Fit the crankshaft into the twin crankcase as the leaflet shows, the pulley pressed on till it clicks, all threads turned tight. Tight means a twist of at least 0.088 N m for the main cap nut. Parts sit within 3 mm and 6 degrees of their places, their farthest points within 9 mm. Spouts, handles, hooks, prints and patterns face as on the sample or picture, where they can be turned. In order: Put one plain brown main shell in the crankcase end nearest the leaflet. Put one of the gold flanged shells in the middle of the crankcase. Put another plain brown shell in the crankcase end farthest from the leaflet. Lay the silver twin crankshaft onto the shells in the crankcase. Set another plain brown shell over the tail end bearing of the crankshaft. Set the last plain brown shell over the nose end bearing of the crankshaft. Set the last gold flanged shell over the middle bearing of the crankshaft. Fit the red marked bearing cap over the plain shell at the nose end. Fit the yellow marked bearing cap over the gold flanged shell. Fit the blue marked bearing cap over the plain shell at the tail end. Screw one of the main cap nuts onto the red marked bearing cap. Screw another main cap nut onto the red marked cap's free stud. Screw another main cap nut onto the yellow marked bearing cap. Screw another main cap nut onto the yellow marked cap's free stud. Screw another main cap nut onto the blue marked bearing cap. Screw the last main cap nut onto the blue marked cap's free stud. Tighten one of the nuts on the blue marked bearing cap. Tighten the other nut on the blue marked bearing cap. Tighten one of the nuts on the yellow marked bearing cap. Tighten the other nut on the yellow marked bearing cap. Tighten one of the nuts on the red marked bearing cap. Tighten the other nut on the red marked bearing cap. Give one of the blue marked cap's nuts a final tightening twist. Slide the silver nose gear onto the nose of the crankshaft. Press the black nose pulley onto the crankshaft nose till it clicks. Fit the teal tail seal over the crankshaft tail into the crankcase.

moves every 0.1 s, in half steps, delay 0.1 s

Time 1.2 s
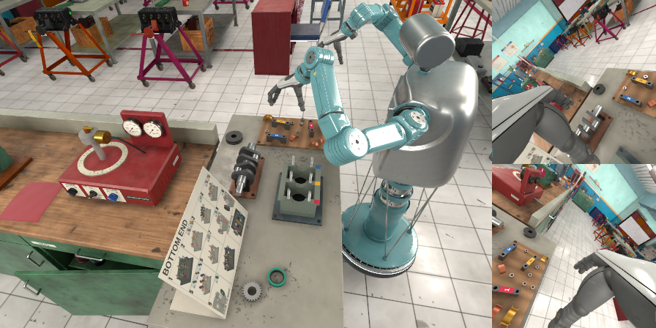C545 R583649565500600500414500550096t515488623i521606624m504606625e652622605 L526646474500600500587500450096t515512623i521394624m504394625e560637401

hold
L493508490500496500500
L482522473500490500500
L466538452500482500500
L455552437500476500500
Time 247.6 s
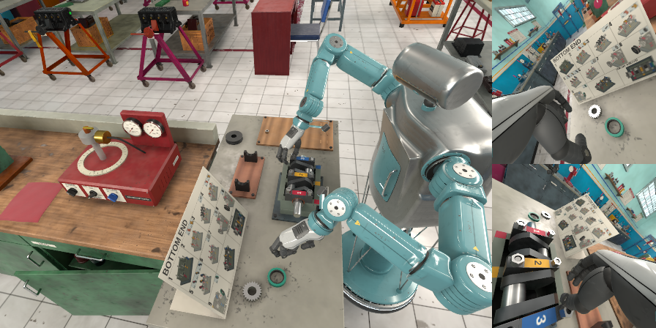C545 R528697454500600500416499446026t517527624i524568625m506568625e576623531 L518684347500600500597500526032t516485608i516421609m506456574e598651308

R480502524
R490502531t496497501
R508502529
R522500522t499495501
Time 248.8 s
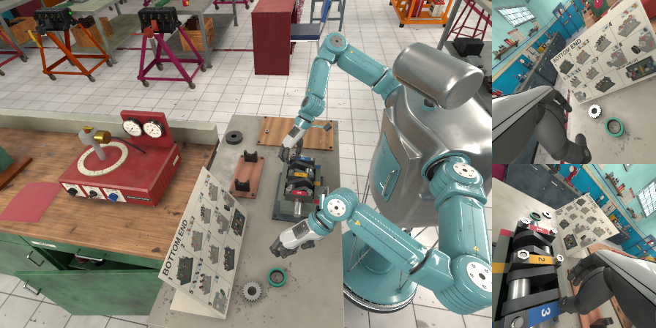C545 R529697455500600500416500446033t517520625i524568625m506568625e576623532 L518684347500600500597500526032t516485608i516421609m506456574e598651308

R478502524t497505499
R490502533
R506502532t495499500
R522502524
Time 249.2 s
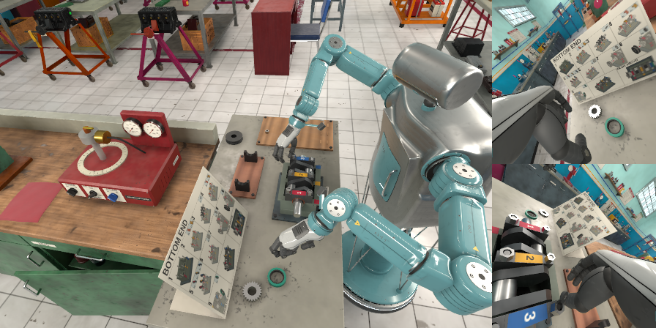C545 R524697458500600500416499446023t517530623i524568625m506568625e576624533 L518684347500600500597500526032t516485608i516421609m506456574e598651308

R531502510t498495501e513492513
R532502494t500494502
R522502478t501495502
R512500469t504497501
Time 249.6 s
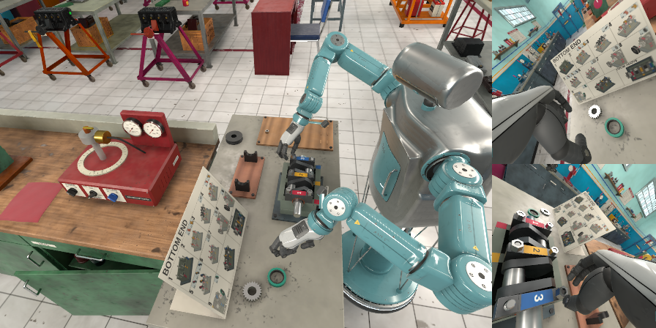C545 R529698461499600500416499446027t511526624i524568625m506568625e579623537 L518684347500600500597500526032t516485608i516421609m506456574e598650308

R494500468t505501500
R478500476t505504500
R469500490t503506499
R468500506t500507499
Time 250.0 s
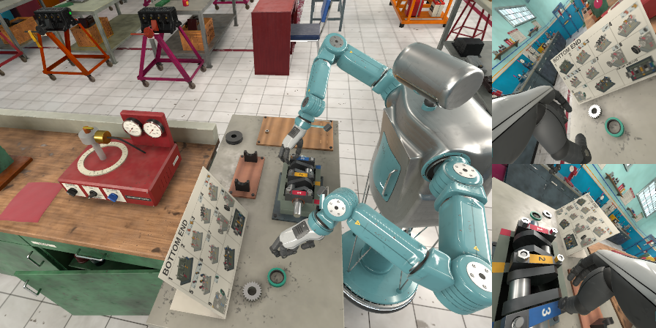C545 R529698455500600500416500446034t517519625i524568625m506568625e576623532 L518684347500600500597500526032t516485608i516421609m506456574e598650308

R476500522t497506499
R488502533t495503499
R506504534e516498523
R522502524t496497500
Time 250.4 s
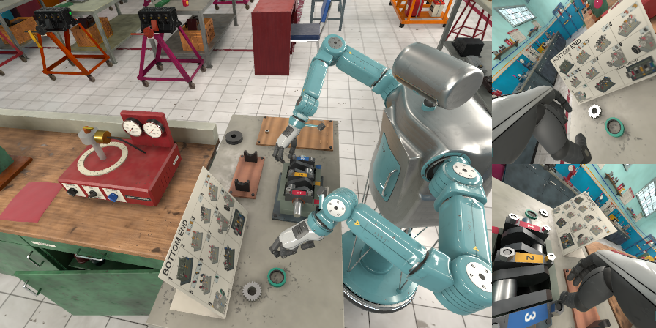C545 R524697458500600500416499446023t517530624i524568625m506568625e576625533 L518684347500600500597500526032t516485608i516421609m506456574e598650308

R531500508t498494501
R532502494t500494501
R520500478t502494501
R510500467t504497501
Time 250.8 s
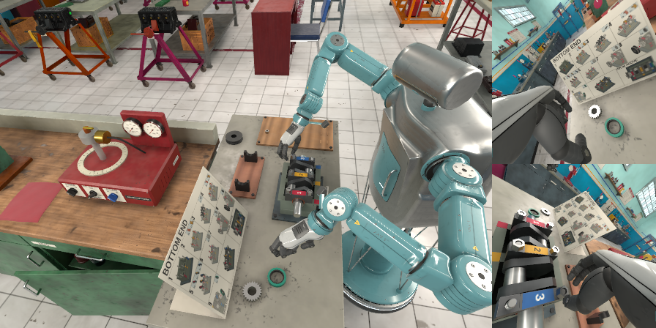C545 R530698461499600500416499446027t511526624i524568625m506568625e579624537 L518684347500600500597500526032t516485608i516421609m506456574e598651308

R494500468t505500501
R478500476t504503500
R469500490t502506500
R468500506t500507499
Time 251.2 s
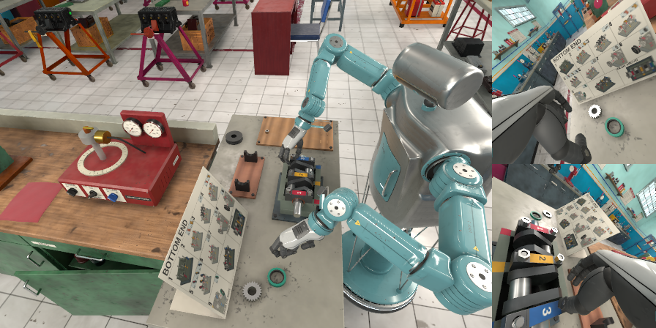C545 R530698456500600500416500446034t516519625i524568625m506568625e576624532 L518684347500600500597500526032t516485608i516421609m506456574e598651308

R476500522t497506499e505500508
R488502533t495503499
R506502534t495499500
R522502526t496496501
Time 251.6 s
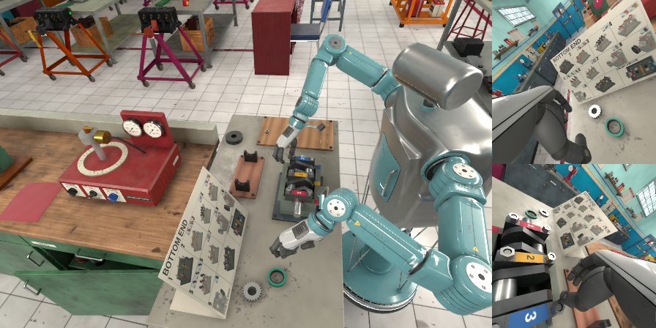C545 R524698458500600500416500446023t518530624i524568625m506568625e576624533 L518685347500600500597500526032t516485608i516421609m506456574e598651308

R531502510t498494501
R534502494t500493501
R522500478t502495501
R512500467t505496501
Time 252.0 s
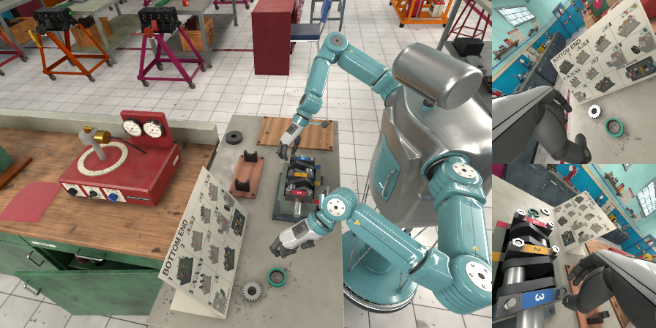C545 R529698461499600500416499446027t510526624i524568625m506568625e579624537 L518684347500600500597500526032t516485608i516421609m506456574e598651308

R494500466t505500500
R480500473t505504500e484496469
R469500490t503507499
R466498506t500508499
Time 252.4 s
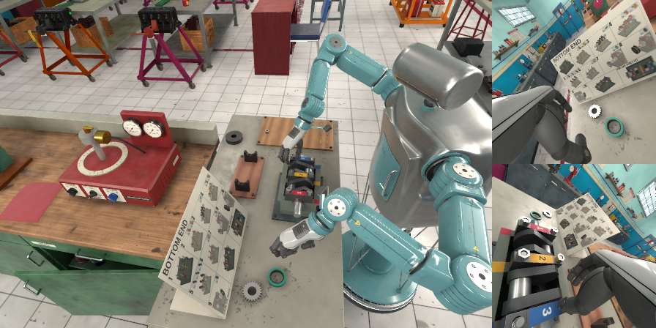C545 R529698455500600500416500446035t517518625i524568625m506568625e576624532 L518684347500600500597500526032t516485608i516421609m506456574e598651308

R474500524t497507499
R479500536t494511498
R484494533t492510499
R495488520t489501500
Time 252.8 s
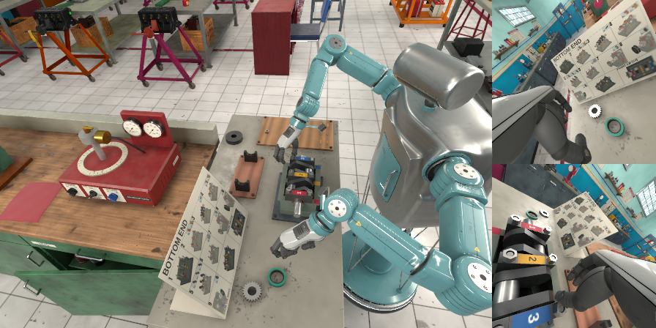C545 R525698457500600500416500446024t524529624i524568625m506568625e576624533 L518684347500600500597500526032t516485608i516421609m506456574e598651308

R504478504t494498500
R506478496t497496501
R502488498t500496501
hold
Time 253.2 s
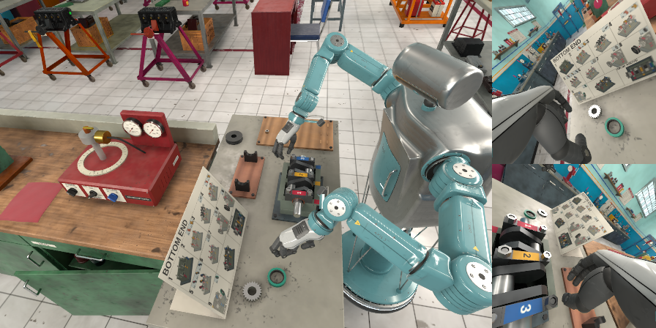C545 R524694460499600500416499446024t514529624i524568625m506568625e578623535 L518684347500600500597500526032t516485608i516421609m506456574e598651308

Rt501498500
Rt501499500
hold
R500500500
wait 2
R497490516t500501500
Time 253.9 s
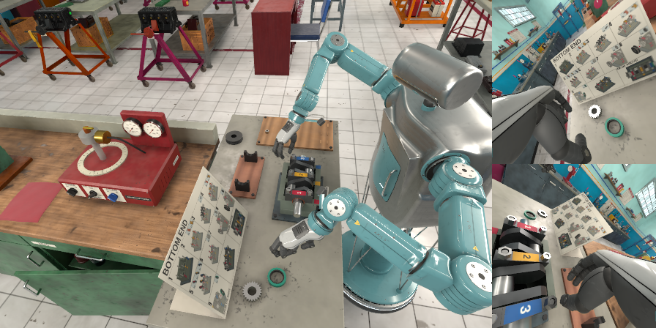C545 R524694460500600500416499446028t515525625i524568625m506568625e578623535 L518684347500600500597500526032t516485608i516421609m506456574e598651308

R493482539500498500500e522494526
R489486571
R485500593500498500500
R480516606500496500500
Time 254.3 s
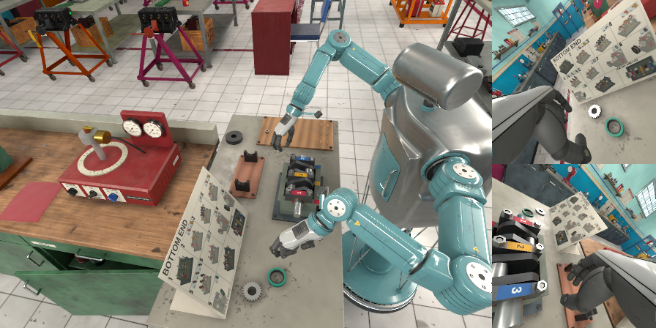C545 R523691471499600500417499445027t515526625i524568625m506568625e582623540 L518684347500600500597500526032t516485608i516421609m506456574e598651308

R480530610e538538557
R482540610500498498500
R482542608502496498500
R482548606502496500500
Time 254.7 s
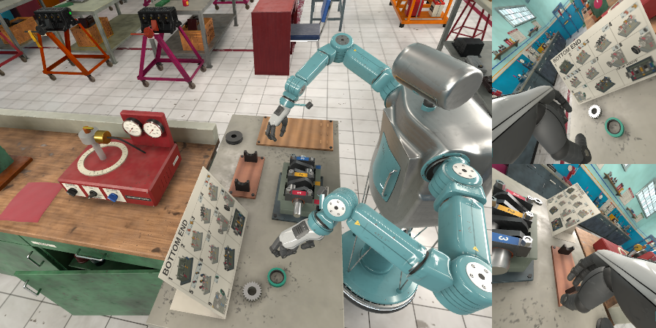C545 R519698494500600499418500443027t515526625i524568625m506568625e590632553 L518684347500600500597500526032t516485608i516421609m506456574e598651308

R481550604
R481552602500498500500e520540523
R481552602500496500500e513536515
R481554602
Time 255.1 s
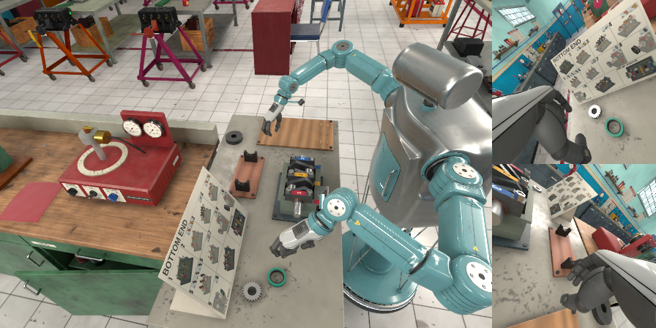C545 R515709516500600499419500441027t515526625i524568625m506568625e596642560 L518684347500600500597500526032t516485608i516421609m506456574e598651308

R481556602502496500500
R483554597
R484550589
R487538569502498502500
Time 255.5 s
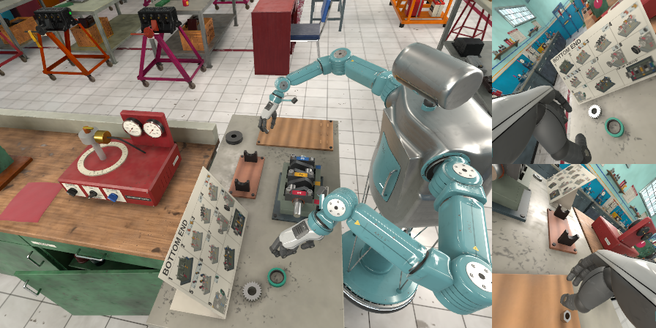C545 R511720537501600499420500440027t515526625i524568625m506568625e596651562 L518684347500600500597500526032t516485608i516421609m506456574e598651308

R491526547
R496512522
R498504506
R500500500500500500500
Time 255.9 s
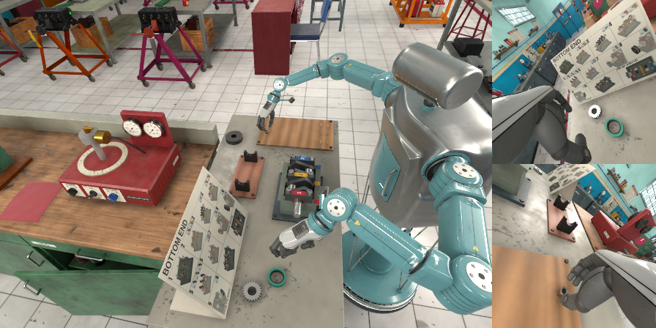C545 R509725546500600500421500439027t515526625i524568625m506568625e595656561 L518684347500600500597500526032t516485608i516421609m506456574e598651308

R500500500
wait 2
R500512500
R500526500
R500530500
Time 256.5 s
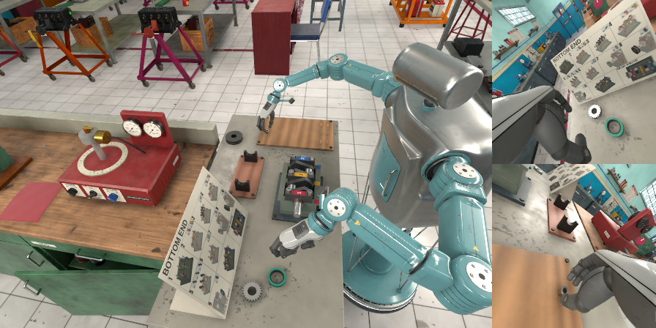C545 R509727546500600500421500439027t515526625i524568625m506568625e595657561 L518684347500600500597500526032t516485608i516421609m506456574e598651308

R500524500t500503500i500499501m500497500e496508496
R500516500t500505500i500497501m500495500e496500496
Rt500505500i500496500m500495500
R500502500t500505500i500494500m500495500
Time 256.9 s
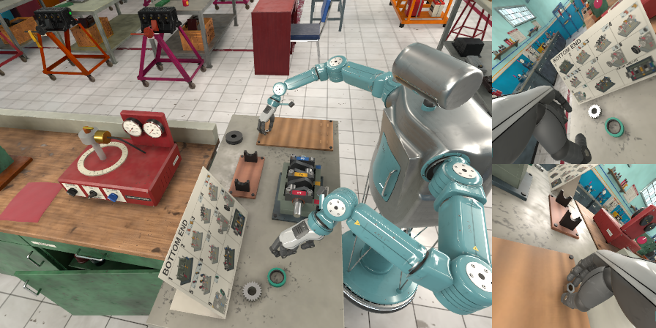C545 R509731546500600500421500439023t515528625i524567626m506566625e593659560 L518684347500600500597500526032t516485608i516421609m506456574e598651308

Rt500505500i500494500m500495500
Rt500505500i500495500m500495500
Rt500501500i500494500m500494500
Rt500503499i500497499m500499499
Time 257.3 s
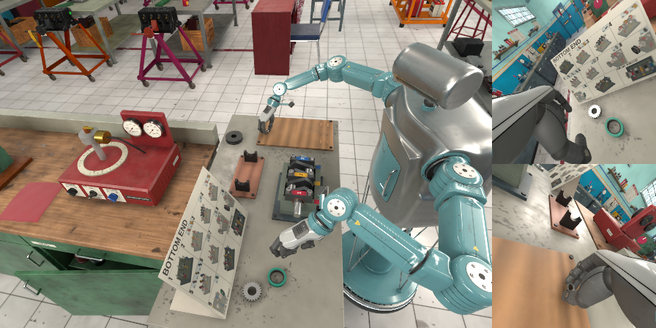C545 R509731546500600500421500439013t515532625i524561626m506560626e593659560 L518684347500600500597500526032t516485608i516421609m506456574e598651308

Rt500508497i499496498m500498498
Rt501513496i499496498m500498498
Ri499495498m500497498
Rm500496498
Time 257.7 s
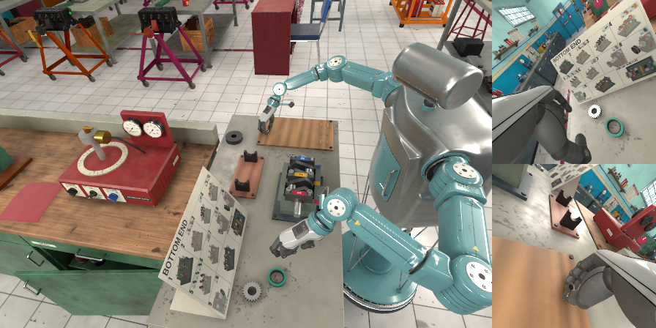C545 R509731546500600500421500439011t515534624i524560625m506559625e593659560 L518684347500600500597500526032t516485608i516421609m506456574e598651308

Ri499494498
hold
hold
R502488498
R503476492500498500500
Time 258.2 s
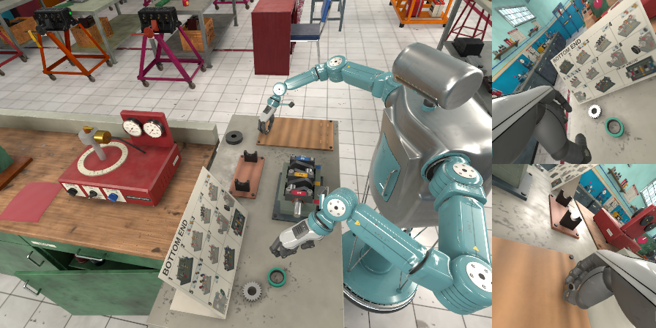C545 R509731546500600500421500439011t515534624i524560625m506559625e593659560 L518684347500600500597500526032t516485608i516421609m506456574e598651308

R514466471500490500500
R526462448500482500500
R535454423500474500500
R542446409500468500500
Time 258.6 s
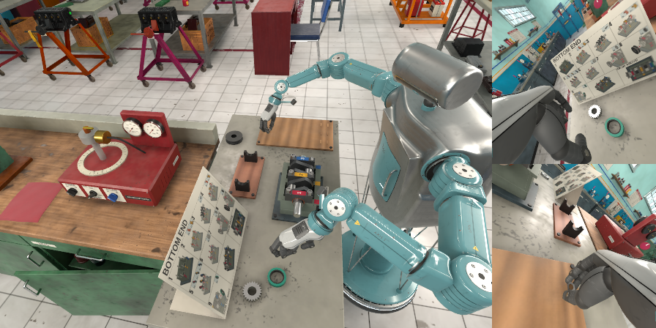C545 R512725540500600500425500434011t515534624i524560625m506559625e596655562 L518684347500600500597500526032t516485608i516421609m506456574e598651308

R547442400500466500500e510468505
R547442400500466500500t503511497e506468502
R547444400498464498500e498472496
R547446398498464498500
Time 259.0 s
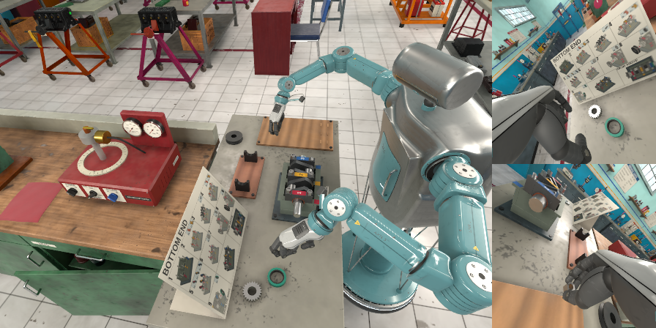C545 R522713520499600501443500418011t515534624i524560625m506559625e599649563 L518684347500600500597500526032t516485608i516421609m506456574e598650308

R547446398500464498500
R549448398500464498500
R549452396498464500500e472472478
R549456396498464500500
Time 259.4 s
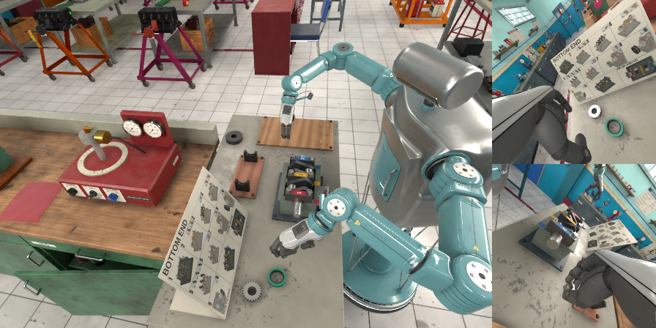C545 R532701498500600501467501406011t516534624i524561625m506559625e596644561 L518684347500600500597500526032t516485608i516421609m506456574e598650308

R548460394500464498500
R548466394500464498500
R548476394498464500500e452478451 Le498500500
R547490400498466500500e452484449
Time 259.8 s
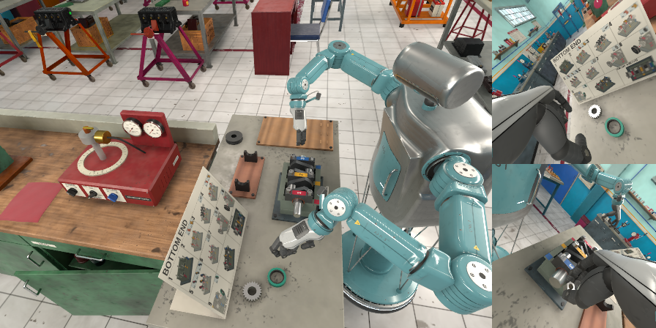C545 R542693475500600501493501400010t516534624i524561625m506559625e587638553 L518684347500600500597500526032t516485608i516421609m506456574e598650308

R537506423500474498500e459494455
R524516450500482498500e472502468
R512514477498492500500
hold
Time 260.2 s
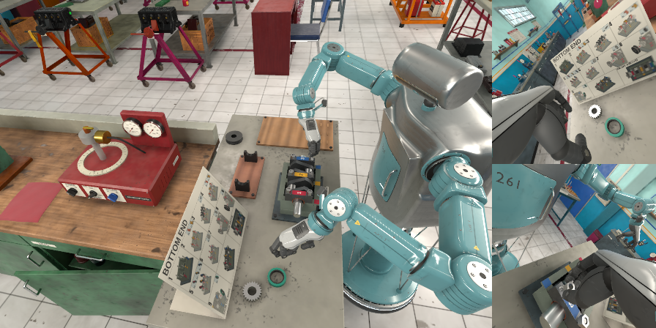C545 R550693458500600501513501401010t516534624i524561625m506559625e579636543 L518684347500600500597500526032t516485608i516421609m506456574e598650308

hold
R500500500
hold
hold
R498506502i498492498m500497500
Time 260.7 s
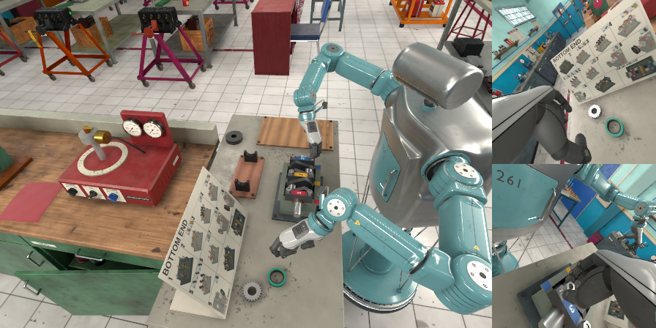C545 R551694458500600500514500401010t516534624i524561625m506559625e578637543 L518684347500600500597500526032t516485608i516421609m506456574e598650308

R498512502
R498514502
R498514502
R500510500500506500500
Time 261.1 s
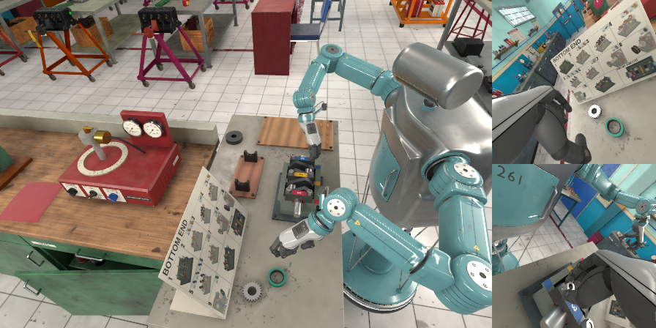C545 R551696458500600500514500401011t516534624i524561626m506559626e578638543 L518684347500600500597500526032t516485608i516421609m506456574e598650308

R500506500500514500500
R500502500500526500500
R500500502500540500500e519470511
R500500502500554500500
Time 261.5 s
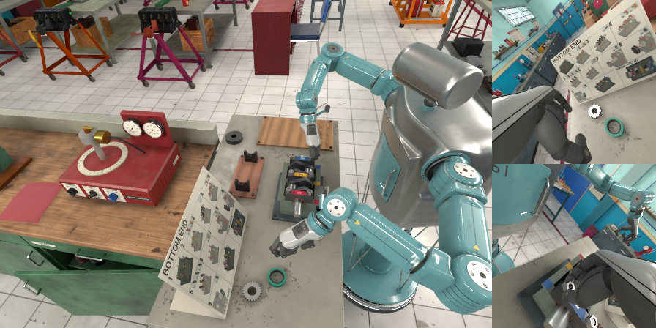C545 R551697458500600500500500400011t516534624i524561626m506559626e579637544 L518684347500600500597500526032t516485608i516421609m506456574e598650308

R500500500500560500500
R502500500500556500500e519438489
R502500500500548500500
R502500500500534500500
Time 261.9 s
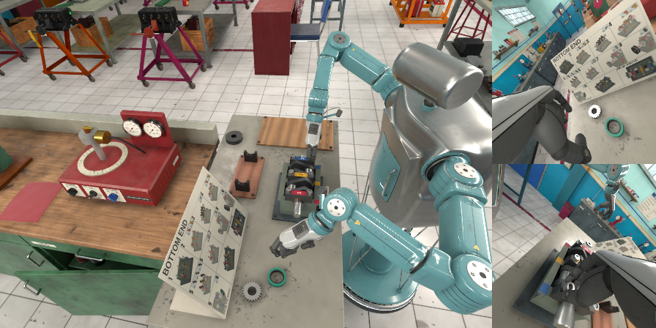C545 R551697458500600500460500408010t516534624i524561626m506559626e583626544 L518684347500600500597500526032t516485608i516421609m506456574e598650308

R500500500500520500500
R500500500500512498500e498508504
hold
R500500502500502500500
